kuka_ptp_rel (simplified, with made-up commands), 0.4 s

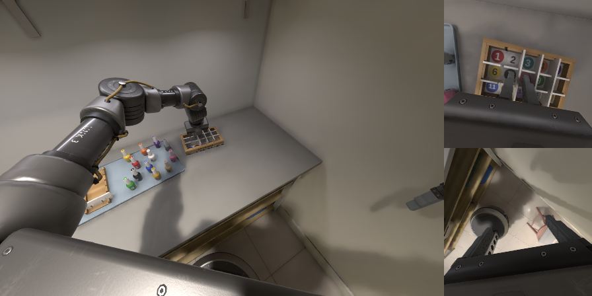R joints -15 116 12 120 -73 19 129, 365 -519 228, 0 0 -100, 0 -100 0, 110. L joints 91 17 -111 62 -68 -10 -11, 697 254 64, 29 18 -94, 53 -85 0, 18. Torso joints 725. Base. Head 10 48. Camera 129 13 619, 66 12 -74, 17 -98 0

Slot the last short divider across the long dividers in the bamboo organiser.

R: PTP_REL {A1 -0.07, A2 0.12, A3 0.07, A4 -0.15, A5 0.01, A6 0.14, A7 -0.07}
L: PTP_REL {A1 5.33, A2 13.94, A3 0.24, A4 24.04, A5 -0.90, A6 -3.49, A7 -1.19}
SET_torso({t1 -0.9})
